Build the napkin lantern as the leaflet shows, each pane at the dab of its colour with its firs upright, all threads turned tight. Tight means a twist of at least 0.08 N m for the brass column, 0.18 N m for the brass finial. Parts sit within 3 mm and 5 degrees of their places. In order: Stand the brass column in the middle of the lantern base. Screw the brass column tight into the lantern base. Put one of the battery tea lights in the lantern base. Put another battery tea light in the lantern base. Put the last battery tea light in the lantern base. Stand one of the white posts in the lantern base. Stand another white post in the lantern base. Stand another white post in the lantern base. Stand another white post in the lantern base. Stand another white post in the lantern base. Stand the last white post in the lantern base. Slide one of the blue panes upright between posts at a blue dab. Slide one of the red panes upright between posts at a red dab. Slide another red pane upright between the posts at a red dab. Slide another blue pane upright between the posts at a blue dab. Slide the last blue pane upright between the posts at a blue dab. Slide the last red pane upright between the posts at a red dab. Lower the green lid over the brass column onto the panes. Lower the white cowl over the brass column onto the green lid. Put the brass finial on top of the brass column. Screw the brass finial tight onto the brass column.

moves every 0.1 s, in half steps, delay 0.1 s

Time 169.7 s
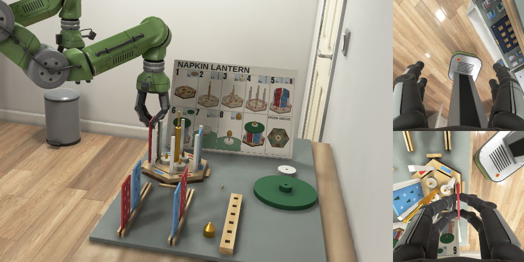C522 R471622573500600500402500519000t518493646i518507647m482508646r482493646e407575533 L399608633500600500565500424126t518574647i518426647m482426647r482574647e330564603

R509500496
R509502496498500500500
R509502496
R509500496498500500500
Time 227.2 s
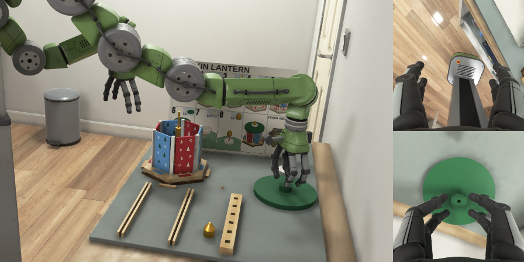C522 R568647542500600500467500594038t518473647i518527646m482527646r482473646e491578533 L439632638500600500565500424126t518574647i518426647m482426647r482574647e371590609

R494520501t500505500i500495500m500496500
R496524501t500505500r500504500
R496522501t500505500i500495500m500496500r500504500
R498512500t500505500i500495500m500496500r500504500
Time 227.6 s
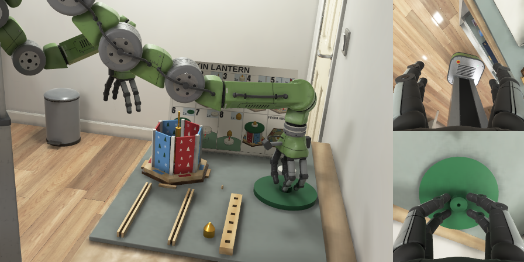C522 R567652542500600500467500594027t518479647i518522646m482523646r482478646e491578533 L439632638500600500565500424126t518574647i518426647m482426647r482574647e371590609

R498502500t500505500i500495500r500504500
Rt500505500i500495500m500496500r500504500
Rt500505500i500495500r500504500
Rt500505500i500495500m500496500r500504500
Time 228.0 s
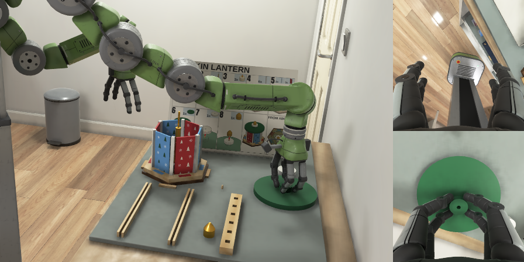C522 R568652542500600500467500594015t518485647i518516647m482519646r482482646e491578533 L439632638500600500565500424126t518574647i518426647m482426647r482574647e371590609

Rt500505500i500495500r500504500
Rt500500499i500500499m500496501r500504501
Rt500501499i500498499m500500501r500501500
Rt500505498i500493497m500495498r500505497
